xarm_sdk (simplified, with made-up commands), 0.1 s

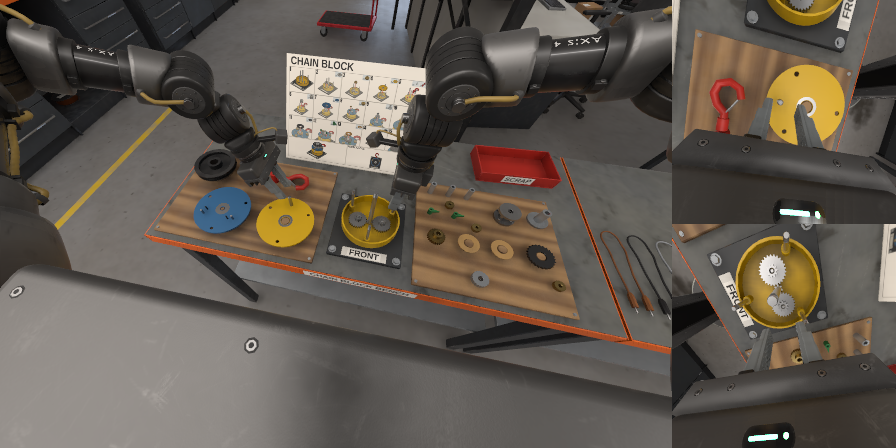R 481 -57 141, 2 6 -100, 100 -10 1, 34. L 485 228 103, -1 -41 -91, -100 3 0, 32. Base. Camera 117 15 589, 51 10 -86, 19 -98 0
right.set_servo_cartesian([480.9, -57.1, 140.8, 179.5, -3.8, 84.4])
right.set_gripper_position(260)
left.set_servo_cartesian([485.3, 228.3, 102.9, 180.0, -24.0, -91.4])
left.set_gripper_position(245)
base.move(0.0, 0.0, 0.0)

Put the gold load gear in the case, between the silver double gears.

right.set_servo_cartesian([479.2, -90.8, 147.6, 180.1, -8.3, 78.4])
right.set_gripper_position(307)
left.set_servo_cartesian([485.4, 227.5, 103.0, 180.0, -23.9, -91.4])
